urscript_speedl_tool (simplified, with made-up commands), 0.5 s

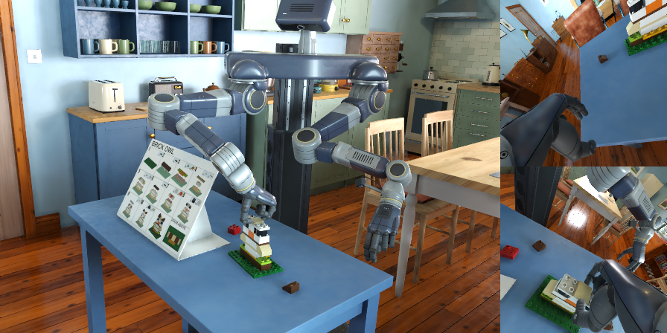R 35 517 1195, -4 100 4, 87 2 48, 17, tips 17 25 107, 17 68 108, 7 45 63, -10 43 56, -22 42 51. L 369 583 1164, 1 100 0, 53 0 85, 47, tips 15 -16 124, 24 -77 125, 6 -77 125, -10 -40 66, -21 -39 60. Base. Camera 641, 1 28 96, 100 -3 0

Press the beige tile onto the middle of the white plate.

right: speedl(in_tool([0.000, 0.000, -0.030, -0.03, -0.11, 0.00]), a=5)
right: rq_move(194)
right: set_thumb([-0.001, -0.006, 0.000])
right: set_index([-0.002, 0.007, 0.001])
right: set_middle([0.000, 0.001, 0.005])
right: set_ring([0.001, -0.002, 0.005])
right: set_little([-0.001, -0.001, 0.005])
left: speedl(in_tool([0.000, 0.000, 0.000, 0.00, 0.00, 0.00]), a=5)
left: rq_move(131)
left: set_thumb([0.000, 0.000, 0.000])
left: set_index([0.000, 0.000, 0.000])
left: set_middle([0.000, 0.000, 0.000])
left: set_ring([0.000, 0.000, 0.000])
left: set_little([0.000, 0.000, 0.000])
set_base([0.000, 0.000, 0.000])
